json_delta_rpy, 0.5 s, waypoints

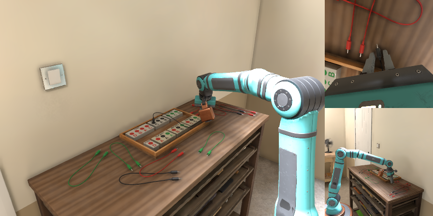R 746 -172 24, 18 -17 -97, -71 -70 -1, 24. Base. Camera -187 695 632, 77 -48 -41, -54 -84 -1

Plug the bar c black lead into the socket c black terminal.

{"arm": {"position": {"x": -0.1, "y": 0.1, "z": -1.5}, "rotation": {"roll": 0.1, "pitch": 0.0, "yaw": 0.0}, "grip": 0.01}}
